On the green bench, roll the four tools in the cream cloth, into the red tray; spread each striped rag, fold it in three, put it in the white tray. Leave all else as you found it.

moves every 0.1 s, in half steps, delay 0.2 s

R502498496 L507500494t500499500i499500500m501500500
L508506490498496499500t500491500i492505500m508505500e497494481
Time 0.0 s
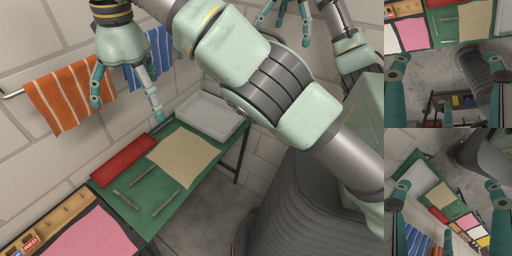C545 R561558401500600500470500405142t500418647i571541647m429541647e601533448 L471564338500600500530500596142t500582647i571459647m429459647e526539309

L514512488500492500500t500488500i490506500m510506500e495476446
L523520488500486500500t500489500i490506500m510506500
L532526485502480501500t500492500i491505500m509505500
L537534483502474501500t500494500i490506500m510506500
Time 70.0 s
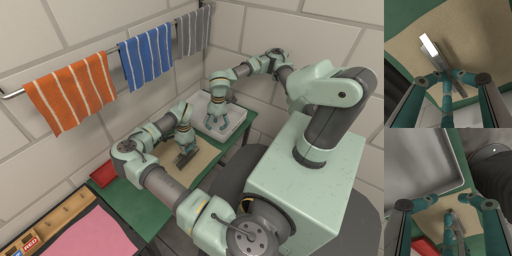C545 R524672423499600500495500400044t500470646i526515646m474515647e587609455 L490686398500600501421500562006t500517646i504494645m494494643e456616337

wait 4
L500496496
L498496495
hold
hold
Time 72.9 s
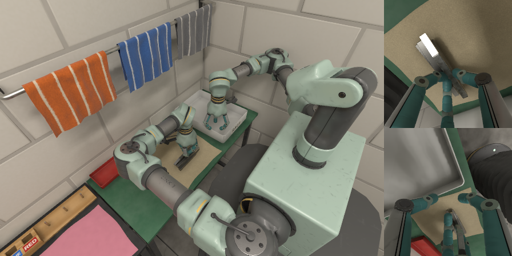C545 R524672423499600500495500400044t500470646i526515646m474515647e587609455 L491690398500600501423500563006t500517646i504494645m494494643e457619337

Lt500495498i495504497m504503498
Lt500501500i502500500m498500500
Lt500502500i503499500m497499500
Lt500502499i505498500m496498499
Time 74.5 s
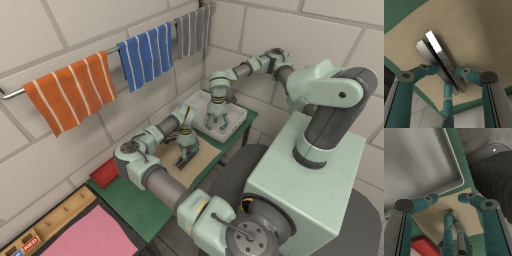C545 R524672423499600500495500400044t500470646i526515646m474515647e587609455 L490690398500600501423500563038t500526647i527485646m479488646e456619337

Li497501501m501500500
Li497501500
Li496501500
hold
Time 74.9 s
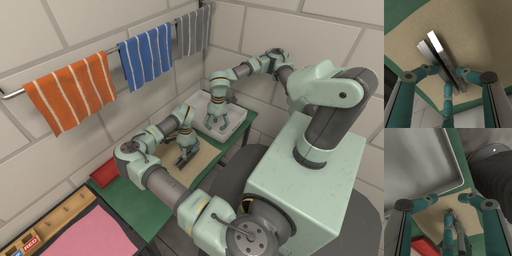C545 R524672423499600500495500400044t500470646i526515646m474515647e587609455 L490689398500600500423500563037t500526647i525487647m477487647e457618337

Li496501500
hold
hold
hold
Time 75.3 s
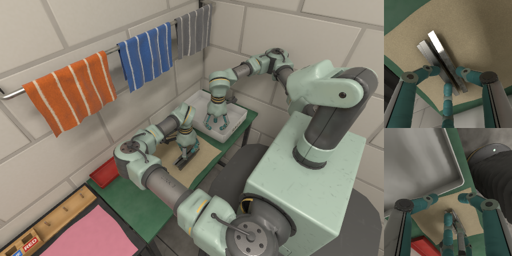C545 R524672423499600500495500400044t500470646i526515646m474515647e587609455 L490690398500600500423500563034t500526647i522488647m478487647e457618337

hold
Li500499500
hold
Li501499500
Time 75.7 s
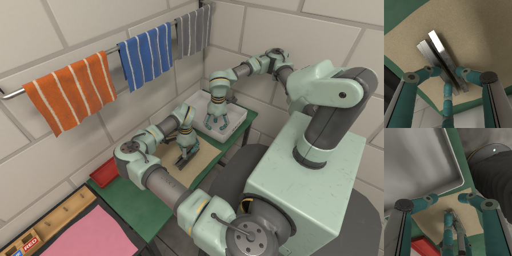C545 R524672423499600500495500400044t500470646i526515646m474515647e587609455 L490690398500600501423500563033t500526647i520488647m478487647e457619337

R500496496 L500496496t500504500i506496500m495497499
R500496489500502500500 L500486496i507495500m494497499
R499498482 L500476496500502500500t500504500i508495501m493497500
R500498474500504500500 L500468496500504500500i503498500m497499500
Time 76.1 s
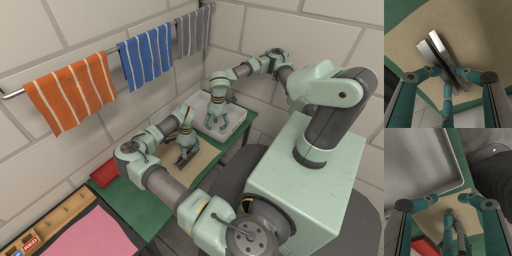C545 R524671423499600500494500400044t500470646i526515646m474515647e587609455 L490689398500600501423500563042t500529647i525485646m475485646e456618337

R499500467500506500500 L499470491500512500500i500501500m500500501
R499500461500506500500 L498480484500520500500
R500502459500506500500 L498490473500530500500i499501500
R500504459498506499500 L498496462500534500500
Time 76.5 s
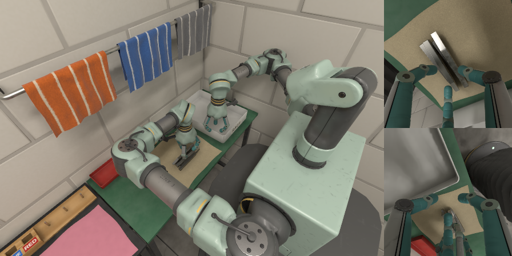C545 R524672418499600500491500400044t500470646i526515646m474515647e584609455 L490685396500600500428500569045t500530647i526485647m473485647e456615336

R500504459498506499500 L496496453500536500500
R501506461498508499500 L497496445500536500500
R501506461 L500498439500536500500
R502510464501504498500 L501498435500536500500
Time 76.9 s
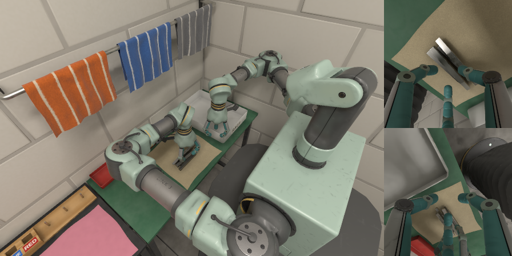C545 R524673412500600499488499401044t500470646i526515646m474515647e580611454 L490685390500600500442500581044t500530647i526485647m474485647e452613331

R502512464 L502498434500536500500
R504518465 L504498434500536500500
R504522465 L506498440498536499500
R505526467 L508496445498536499500
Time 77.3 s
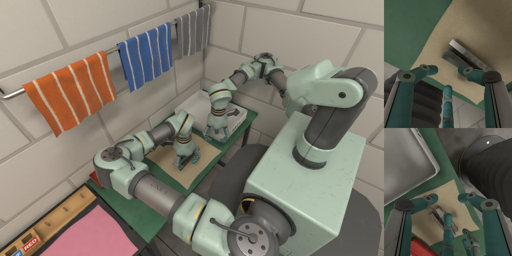C545 R524676405501600500486500401044t500470646i526515646m474515647e575613453 L490685378500600501463499593044t500530647i526485647m474485647e448611325

R504530471 L510498450498536499500
R504530476 L512502455500536500500
R503532482 L514510461500538500500
R503532488 L515516465500536500500
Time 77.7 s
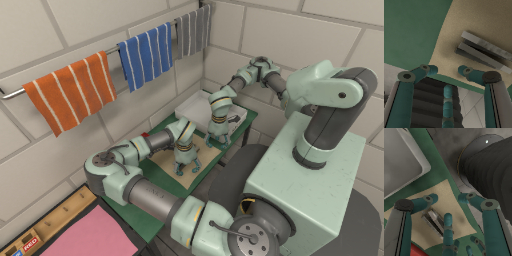C545 R525681401501600500486500401044t500470646i526515646m474515647e572618452 L491685370500600500482500598044t500530647i526485647m474485647e445610320

R501532492 L516520468500536500500
R500532494 L517524470500532500500
R500528496 L517522475500530500500
R502524496 L515520480500524500500
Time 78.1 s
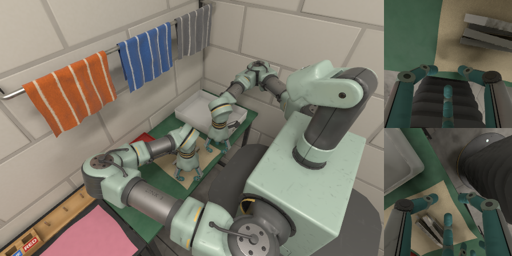C545 R525687400501600500486500401044t500470646i526515646m474515647e571622452 L494688365500600500503500600044t500530647i526485647m474485647e445610319

R501516498 L513512486500516500500
hold
R501502498
hold
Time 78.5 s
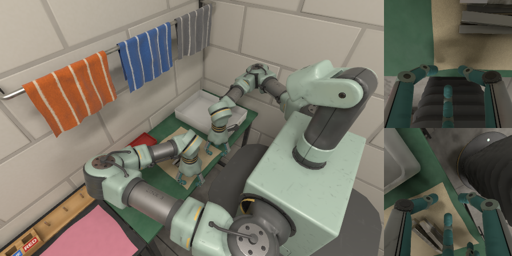C545 R525690400501600500486500401044t500470646i526515646m474515647e571624451 L496691363500600500514500599044t500530647i526485647m474485647e445612319

hold
R502502496 L501502498
R502506496 L501506498
R502512496 L501510498
R502514496501502503500 L502512501
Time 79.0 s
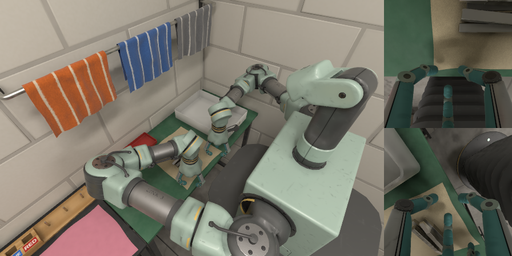C545 R525691400501600500486500401044t500470646i526515646m474515647e571625451 L496692363500600500514500599044t500530647i526485647m474485647e445612320

R502518496 L502516501
R502518496 L502516501
R502516496 L503514499
R499512497 L503510499502502501500
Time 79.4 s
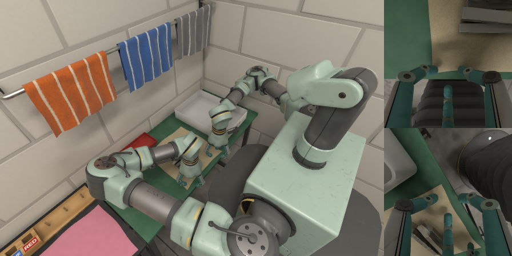C545 R525695399500600500485500401044t500470646i526515646m474515647e572627451 L496695363500600500514500599044t500530647i526485647m474485647e445614320

hold
hold
R502498496 L501498498500500500500
hold
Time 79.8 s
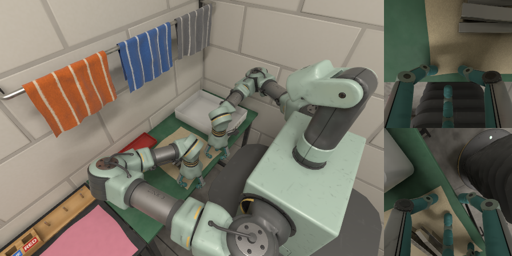C545 R525696399499600500485500401044t500470646i526515646m474515647e572628451 L496696363500600500515500599044t500530647i526485647m474485647e445615320

hold
hold
hold
R501498498
R501500498 L502502496
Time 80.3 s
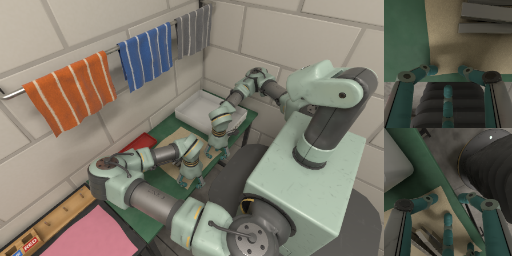C545 R525696399499600500485500401044t500470646i526515646m474515647e572628451 L496696363500600500515500599044t500530647i526485647m474485647e445615321

Li500501500
L502504496
R501502498t500503499i496498499m504497499 L501504498t500497499i496503499m505503498
R497502497t500510497i488493495m513492495 L500504500t500490497i488507496m513507495
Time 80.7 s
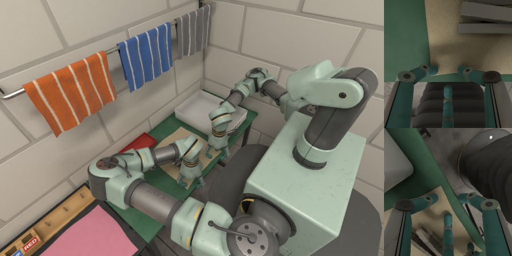C545 R525696399499600500485500401044t500470646i526515646m474515647e572629451 L496696363500600500515500599044t500530646i526485646m474485647e445615320

R495502496t500519493i476486489m524486488 L500502504t500481493i477513489m524514488
R493500495t500527486i468481478m534480477 L500502504t500472486i468518479m532518479
R493498497t500525486i471483479m529483478 L502500505t500474486i471517478m529517479
R493498495t500514494i484491490m516491490 L502500505t500485494i484509490m516509491
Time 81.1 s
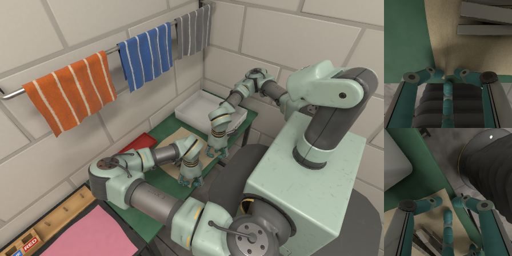C545 R524697399499600500485500401001t500488640i506503637m494503637e571629451 L496697364500600500515500599001t500512640i506497637m494497637e446616321

R493498495t500486508i513510510m487509510 L502500505t500493499i489505496m510504497
R493498495t500493505i504505506m495504507 L502502505
R493498497t500493505i509507508m490507508 L500504504t500491497i488506495m511505496
R493500497 L500504504t500493499i491504498m508503499
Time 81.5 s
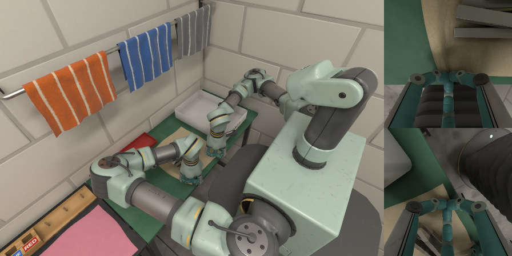C545 R523697399499600500485500401010t500484644i511506643m490505642e570629450 L496697365500600500515500599000t500509641i506498639m495499639e446616322

R493502497t500461505i501501503m498502503 L500502506t500494499i493502499m507502499
R493502495t500459502 L500502506t500499501i498500501m502500501
R491504496t500471501i497499500m502499501 L500504511t500498504i503498505m497498505
R488506497t500495499i495497500m504498500 L500504515t500499503i502498504m498498504
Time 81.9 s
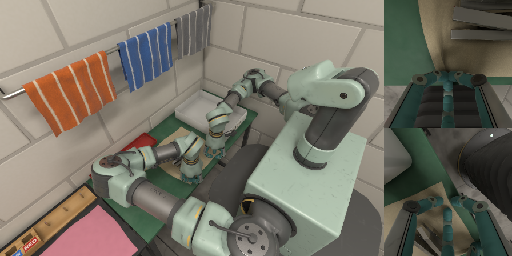C545 R521696398499600500485500401028t500466648i514508647m486508646e568629450 L496697367500600501515499599000t500508643i506497643m494497643e447616323

R487504499t500504500 L498504514m500500503
R492502499i496498500m503498501 Lt500497501i500501502m503503501
Rt500505500i496498500m502498501 L498506504i499502502
Rt500505500i496498500m503498501 Lt500496501m504504500
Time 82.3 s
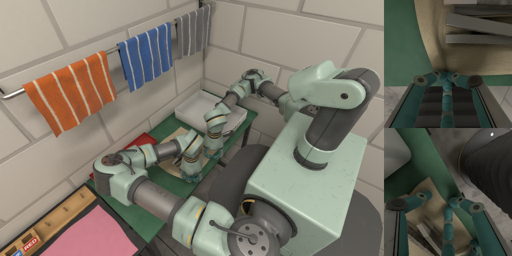C545 R520696398500600500485500401025t500459647i509505647m491506646e566629449 L496696369500600500515500599000t500506646i506495645m493494647e447616324

Rt500505500i496498500m503498501 Lt500495500i498503501m505505499
Rt500505500i495497500m503497500 Li497504500m506505499
Rt500505500i495497500m504497500 Li496505500m507506499
Rt500505500i494497499m505497500 Li495505499m507506498
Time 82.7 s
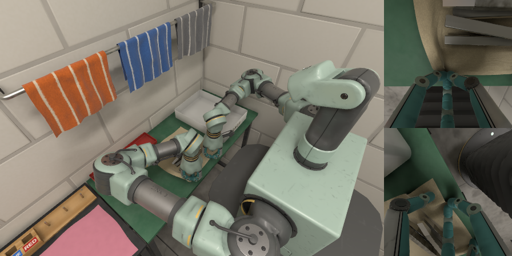C545 R519696397499600500485500401017t500465647i507503647m494503647e566629449 L496696369500600500515500599000t500504648i505495647m493494649e447615324

Rt500505500i494497499 Lt500494497i497504498m506505496
Rt500505500m506498499 Lt500481489i481513486m522514484
Rt500506500 Lt500470479i468520471m535521468
Rt500506500 Lt500464471i462523459m541525456
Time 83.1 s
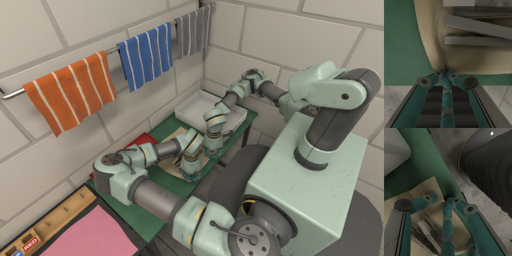C545 R519696397499600500485500401012t500471647i506502649m495502648e566629449 L496696369500600500515500599000t500505649i505495648m494495649e447615324

Rt500506500 Lt500465472
Rt500506500 Li463524460
Rt500506500
Rt500506500
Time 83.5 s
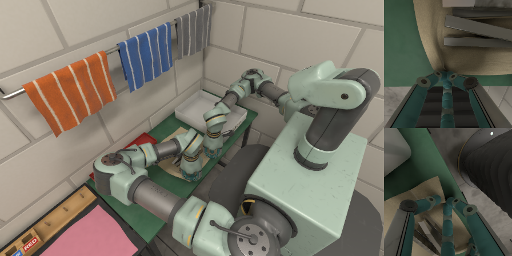C545 R519696397499600500485500401007t500478647i506502649m495502649e566629449 L496696369500600500515500599000t500503648i504495647m495495648e447615324

Rt500506500
Rt500506500
Rt500506500
Rt500506500
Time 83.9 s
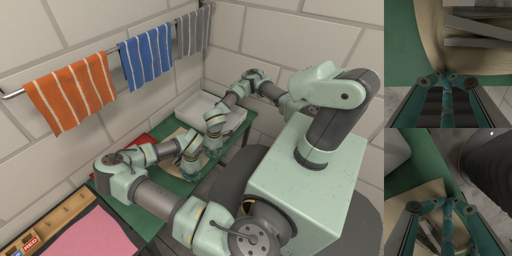C545 R519696397499600500485500401002t500485647i506502649m495502649e566629449 L496696369500600500515500599000t500504648i504495647m495495648e447615324

Rt500507499
Rt500504498i492497496m507497497
Rt500516491i476487483m523487484
Rt500527482i464480467m535480468
R500498500t500534476i458477455m541477456 L498502499
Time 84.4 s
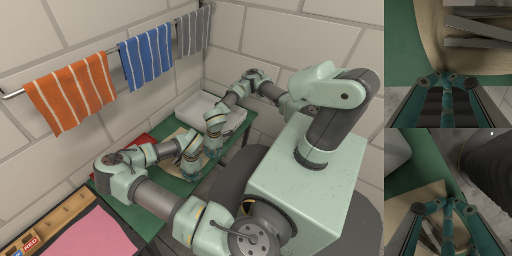C545 R519696397499600500485500401000t500487648i506502649m496502649e566629449 L496696369500600500515500599000t500503648i504495647m495495648e447615324

R497490501 L498494499
R496480505t500528479 L497484503
R494472504m540479457 L497478503m540524457
R494470504 L495472502
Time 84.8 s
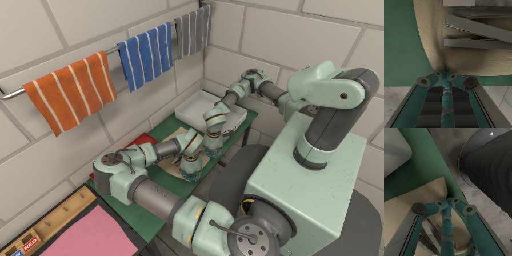C545 R519695398500600500485500401000t500494644i506500649m496501648e566628449 L496696369500600500515500599000t500504648i504495647m495495648e447615324

R492472503t500526481 L493474501
R491474505 L490476504
R488476508 L486478507
R485478511i462480458m537480459 L485478509
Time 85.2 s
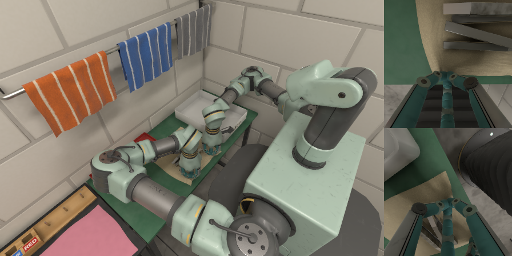C545 R518690399499600500485500401000t500494644i506501649m496501648e566625450 L495691370500600500515500599000t500503648i504495647m495495648e447612324

R485480511t500523482i464481461m534481462 L485480509t500501499i499503500m502503498
R489484506t500518488i470484471m529485472 L489484506i500502499m502502498
R495490502t500511492i477487480m522489481 Lt500501498i499502499m501502498
Rt500504496i485491488m514493489 Lt500495497i495503497m506504496
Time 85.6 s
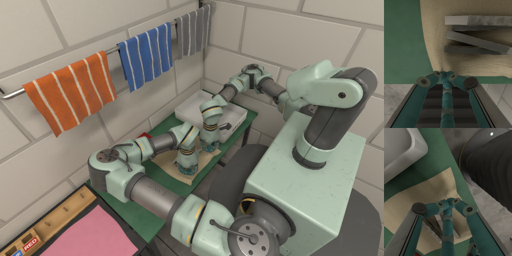C545 R515688401500600500485500401000t500495644i505502648m496502648e565623450 L492688372500600500515500599000t500506648i505496648m494496649e447609323

Rt500498500i494496495m506498496 Lt500491495i490506494m511507493
Rt500497501i497497496m504500498 Lt500494497i494504497m508504496
Rt500497501m504500498 Lm507504496
R501498498 Lt500495497i494503497
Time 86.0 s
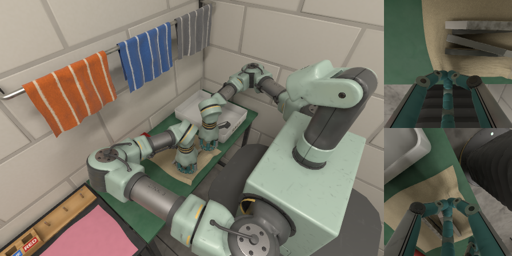C545 R515687401499600500485500401000t500491644i507502647m495503647e565622450 L492688372500600500515500599000t500507647i506496647m493496648e447609323

Rt500497502i500501500m499502501 L501500498
Rt500497502i500501500
Ri499501500
Rt500501500m501501500
Rt500502500
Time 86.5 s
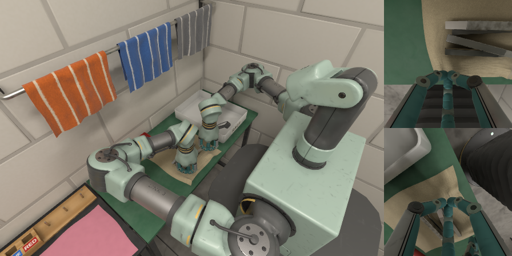C545 R515687402499600500485500401003t500489646i508502647m494505648e565622450 L492688373500600500515500599000t500507647i506496648m493496648e447609323

Ri501501500
Rt500502501 Lt500495498
R501498498500498500500t500492501i510507500m489507500 L501498498500498500500t500499498i497501497m503502497
R501498498500494500500t500483500i516511499m482510499 L502498496500494500500t500512500i510494500m491495499
R503498497500486500500t500476500i522514500m476513500 L502498496500486500500t500523499i523486500m478487499
R503498497500480500500t500480500i519511500m480511500 L502498494500480500500t500526500i526484501m475485500
R506498496500474500500i512507500m487506500 L502498494500474500500t500521500i520488500m480488500
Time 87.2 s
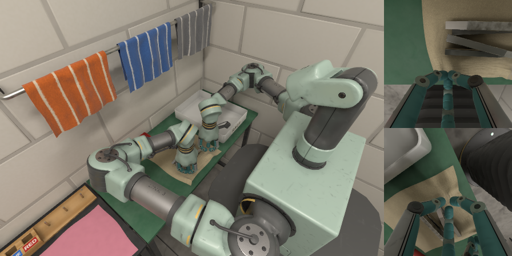C545 R515687402499600500487500401025t500479647i518509646m484511647e565622450 L492688372500600500513500599007t500512647i509494647m490495647e447609323

R505498498503470499500 L504498495500470500500
R505498498503468499500i501501500 L504498495500468500500i504498499
R503498497500466500500 L502498494500466500500
R503498497500466500500m500500499 L502498494500466500500i500501500
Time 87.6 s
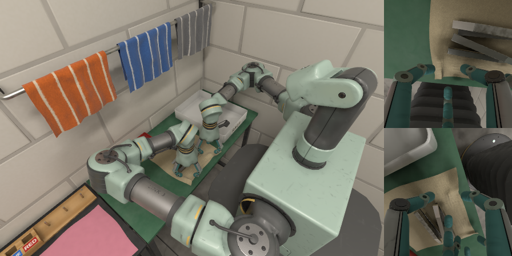C545 R516687402500600500505500400059t500463647i533518647m468519647e565621450 L492688372500600500495500600059t500537647i532480647m467481647e446611322

R503500497500466500500m500499499 L502500494500466500500i500501500
R505500498500466500500 L502500494500466500500t500499500m501501500
R505500498500466500500 L500500494502466501500i500501500
R504500500500466500500 L500498494502468501500
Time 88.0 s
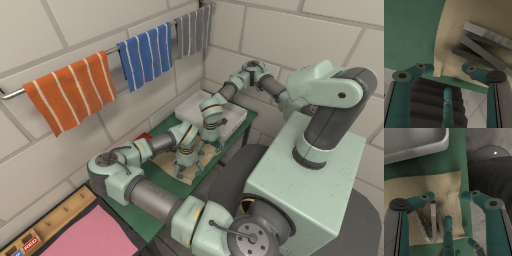C545 R516687401500600500523500403059t500463647i533518647m468519647e565619450 L492688371500600500477500597060t500538647i532481647m467481647e446613322

R504500500500468500500 L502498494500468500500
R503502499500468500500 L502500496500466500500
R503502499500466500500 L500500496500466500500
R503502499501466498500 L500502496500466500500
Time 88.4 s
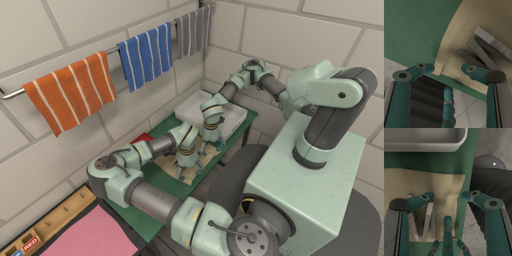C545 R517688402500600500542500409059t500463647i533518647m468518646e566618450 L493688371500600500459500591058t500537647i532481647m468482647e446615321

R504502500501466498500 L500500494500466500500
R503504499500466500500 L500502494500466500500
R503506499502466501500 L500502496500466500500
R503508499502468501500 L500508496500468500500
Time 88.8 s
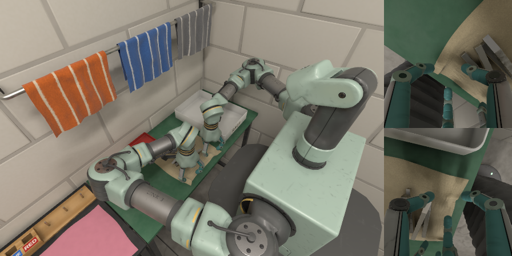C545 R517689402501600500559500419059t500463647i533518647m468518646e565617450 L492689370500600500441500580058t500537647i532481647m468482647e445617320

R503512499500470500500 L500514496500470500500
R503514499500474500500 L500516496500474500500
R503514499500480500500 L499514497500480500500
R503510499500486500500 L499508497500486500500
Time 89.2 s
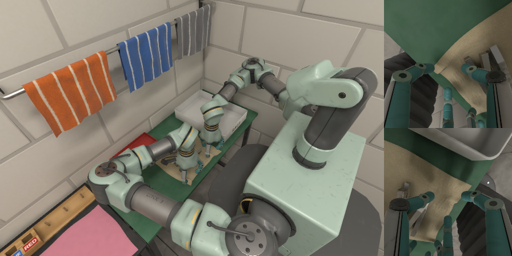C545 R517691402500600500574500432059t500463647i533518647m468518646e565617450 L492691370500600500426500568058t500537647i532481647m468482647e445621319

hold
hold
hold
R501492498e496492498 L500492500t500504500i503498500m497498500
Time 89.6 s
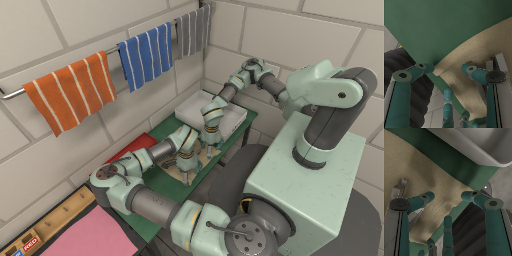C545 R518693402500600500579500438059t500463647i533518647m468518646e565617450 L492693370500600500421500562058t500537647i532481647m468482647e445622319

R500484500e496486498 L497486501t500512500i510494500m490494500
R502476501 L495478507t500520500i517490500m483490500
R504470502 L493472510t500520500i518490500m482489500
R504464502 L494470515
